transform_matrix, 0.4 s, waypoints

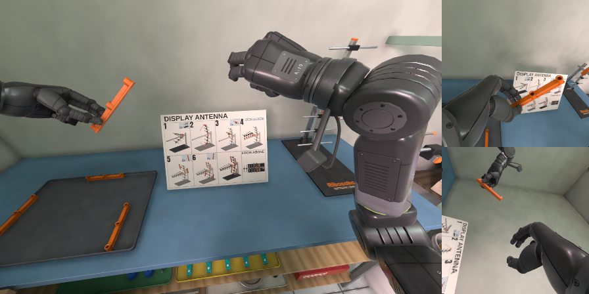R 496 17 440, 89 35 -29, -16 84 52, 28, tips 15 26 124, 24 68 125, 6 68 125, -10 40 66, -22 39 59. L 435 351 362, 21 -74 -64, -94 -33 8, 7, tips 15 -36 124, 23 -58 125, 6 -58 125, -10 -42 56, -22 -42 51. Base. Head 9 29. Camera 143 16 517, 80 13 -58, 15 -99 -2
right matrix: -0.422 -0.161 0.892 0.496 0.417 0.839 0.349 0.017 -0.805 0.519 -0.287 0.440; gripper: 0.028; thumb: 0.015 0.026 0.124; index: 0.024 0.068 0.125; middle: 0.006 0.068 0.125; ring: -0.010 0.040 0.066; little: -0.022 0.039 0.059
left matrix: 0.265 -0.942 0.206 0.435 -0.582 -0.326 -0.745 0.351 0.768 0.077 -0.635 0.362; gripper: 0.007; thumb: 0.015 -0.036 0.124; index: 0.023 -0.058 0.125; middle: 0.006 -0.058 0.125; ring: -0.010 -0.042 0.056; little: -0.022 -0.042 0.051
base: 0.000 0.000 0.000
head: 0.151 0.500

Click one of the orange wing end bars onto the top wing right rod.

right matrix: -0.422 -0.162 0.892 0.496 0.417 0.839 0.350 0.017 -0.805 0.519 -0.287 0.440; gripper: 0.027; ring: -0.010 0.040 0.065; little: -0.021 0.039 0.059
left matrix: 0.254 -0.943 0.214 0.462 -0.493 -0.316 -0.811 0.253 0.832 0.101 -0.545 0.366; gripper: 0.000; thumb: 0.015 -0.046 0.121; index: 0.023 -0.052 0.123; middle: 0.006 -0.053 0.123; ring: -0.010 -0.043 0.055; little: -0.021 -0.041 0.051
head: 0.149 0.498
